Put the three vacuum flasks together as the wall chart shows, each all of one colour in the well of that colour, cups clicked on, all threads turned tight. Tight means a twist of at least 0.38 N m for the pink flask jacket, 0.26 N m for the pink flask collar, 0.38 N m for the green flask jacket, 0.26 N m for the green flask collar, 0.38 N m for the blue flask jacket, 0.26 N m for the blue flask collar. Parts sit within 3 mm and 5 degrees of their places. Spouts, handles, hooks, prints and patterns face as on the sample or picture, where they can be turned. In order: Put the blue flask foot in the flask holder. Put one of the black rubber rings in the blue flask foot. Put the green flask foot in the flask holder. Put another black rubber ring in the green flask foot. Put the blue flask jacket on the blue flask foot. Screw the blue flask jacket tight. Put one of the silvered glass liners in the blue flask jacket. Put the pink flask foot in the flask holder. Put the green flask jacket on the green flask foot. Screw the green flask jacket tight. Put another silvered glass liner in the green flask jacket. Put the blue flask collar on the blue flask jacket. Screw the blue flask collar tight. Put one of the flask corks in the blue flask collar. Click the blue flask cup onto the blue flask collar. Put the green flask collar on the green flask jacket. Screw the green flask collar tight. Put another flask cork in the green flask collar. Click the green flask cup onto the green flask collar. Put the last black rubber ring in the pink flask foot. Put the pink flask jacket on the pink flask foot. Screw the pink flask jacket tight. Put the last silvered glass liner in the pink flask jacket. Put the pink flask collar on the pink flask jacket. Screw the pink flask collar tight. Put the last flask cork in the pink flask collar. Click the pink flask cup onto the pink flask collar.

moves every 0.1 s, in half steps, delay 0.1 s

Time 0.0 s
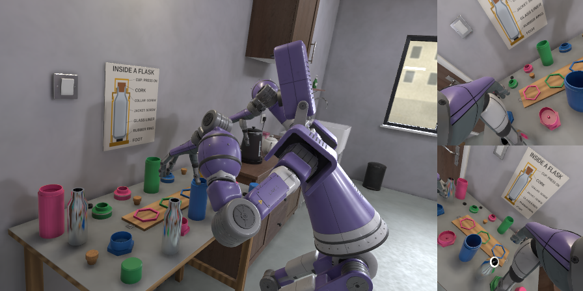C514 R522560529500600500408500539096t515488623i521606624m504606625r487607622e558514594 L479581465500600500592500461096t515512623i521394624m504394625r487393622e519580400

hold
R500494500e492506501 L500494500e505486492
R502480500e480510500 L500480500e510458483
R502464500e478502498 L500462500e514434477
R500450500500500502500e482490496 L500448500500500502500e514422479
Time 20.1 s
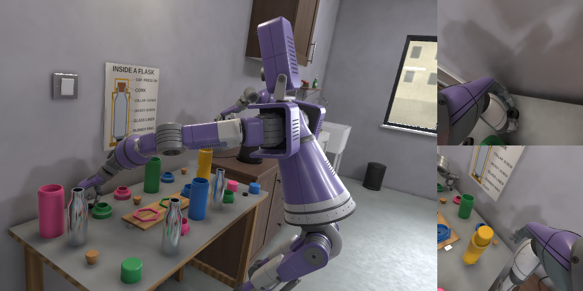C514 R518566617500600500403500524096t515489623i524605624m506606625r490540566e611533634 L388636505500600501597500524024t514474625i524435626m506435625r490460566e467553473

Lt501494499i500503499m500503499
L504508500t501488497i499503498m500505498r500500498
L504502500t501483496i499505498m500507498r500500497
L504486500498498500500t502485496i499506498r500500497
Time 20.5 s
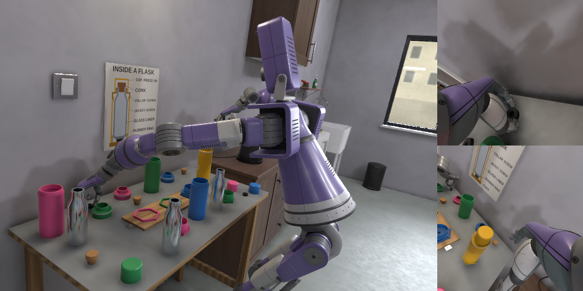C514 R518566617500600500403500524096t515489623i524605624m506606625r490540566e612533634 L388636505500600500597500524021t515472624i524437626m506436625r490460565e467553472

L510470505500496500500t501487497i499507498r500500497
L532462517500494500500t501489497r500500497
L559464530500494500500e495460473
L574472540500494500500r500500497e498460478
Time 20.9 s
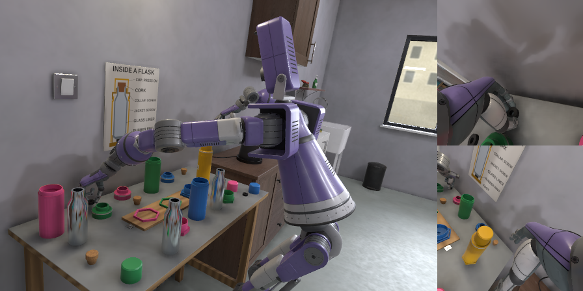C514 R517566617500600500403500524096t515489623i524605624m506606625r490540566e611533634 L393630508500600500596500528019t515470624i524437625m507437625r490460561e466546467

L582480545500494498500
L584486545500494498500r500499497
L586488547500494500500
L588492547498494500500e499490512
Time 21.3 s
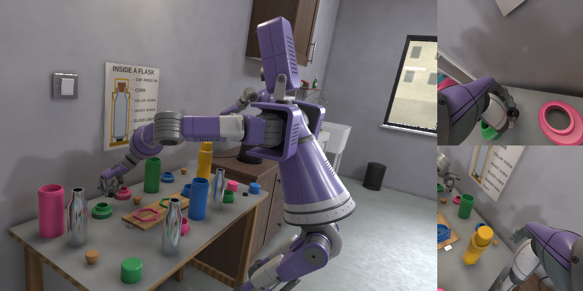C514 R517566617500600500403500524096t515489623i524605624m506606625r490540566e611533634 L410626517499600500595501532018t515470624i524437625m507437625r490459558e466542465

L586494547498494498500t500489497m499506497r500499499e498492522
L586494547500494498500e497496528
L588496547500496498500e497500532
L584496545500496498500m500505498r500499499e498502536
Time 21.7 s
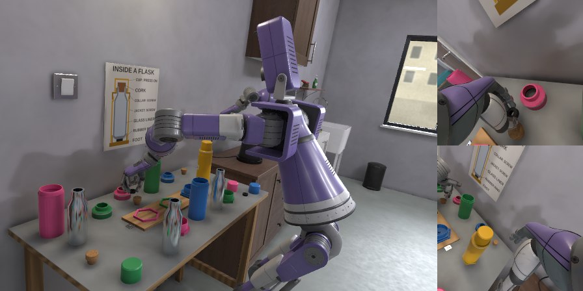C514 R517566617500600500403500524096t515489623i524605624m506606625r490540566e611533634 L429624527499600500593501536018t515470624i524438625m506437624r490458557e465541471

L586494547500494498500e499504544
L588494547500494500500e501506550
L588496547498494500500e502510555
L584492547498494498500e504508555
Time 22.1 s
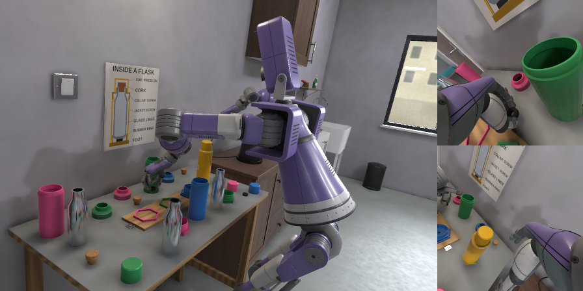C514 R517566617500600500403500524096t515489623i524605624m506606625r490540566e611533634 L448623537499600500592501540018t515470624i524438625m506437624r490457556e465542481

L586494547500494498500e508512561
L586494547500494500500e512514564
L586494545500494500500e515516566
L582494545500494498500e519514566
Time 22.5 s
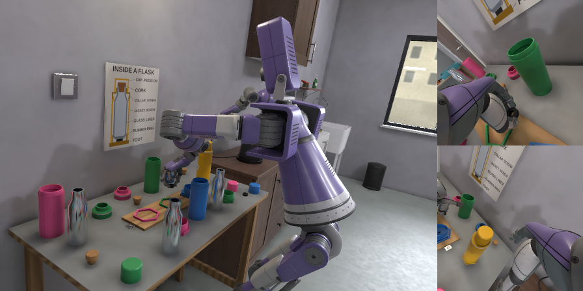C514 R517566617500600500403500524096t515489623i524605624m506606625r490540566e611533634 L466621547499600500590501544018t515470624i524438625m506437624r490457556e468545495

L576496542500494498500
L561496534500494500500
L542498522
L521498512500498500500
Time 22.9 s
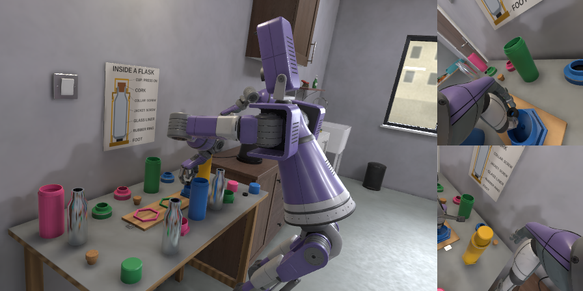C514 R517566617500600500403500524096t515489623i524605624m506606625r490540566e611533634 L481620555499600500588501548018t515470624i524438625m506437624r490457556e472548506

L508500503
hold
hold
hold
